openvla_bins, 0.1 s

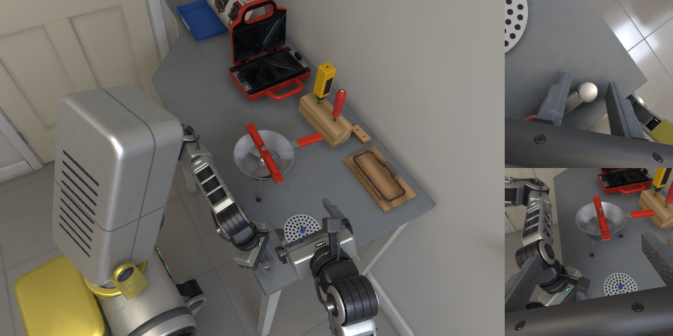R 92 97 737, -28 -48 83, 92 -38 8, 110. L 40 253 1001, 40 64 66, -37 77 -52, 39. Base. Camera 1815, 2 -56 -83

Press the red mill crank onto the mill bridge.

128 128 128 128 128 128 255 128 128 128 128 128 128 0 128 128 128
